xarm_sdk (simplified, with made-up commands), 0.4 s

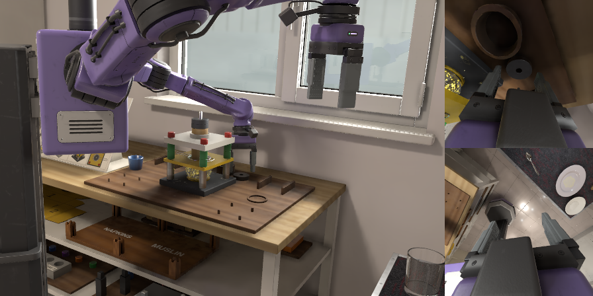R 450 -400 419, 0 0 -100, 0 -100 0, 94. L 596 367 49, -2 -17 -98, 100 -9 0, 73. Base. Camera 18 -1089 515, 32 92 -24, 95 -31 4
right.set_servo_cartesian([450.1, -399.7, 419.4, 179.9, -0.1, -0.1])
right.set_gripper_position(850)
left.set_servo_cartesian([595.8, 367.4, 49.3, -179.9, 10.0, 85.0])
left.set_gripper_position(661)
base.move(0.0, 0.0, 0.0)

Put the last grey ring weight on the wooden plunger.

right.set_servo_cartesian([450.1, -399.5, 419.5, 179.9, -0.1, -0.1])
left.set_servo_cartesian([595.9, 367.1, 28.3, -179.9, 10.0, 84.9])
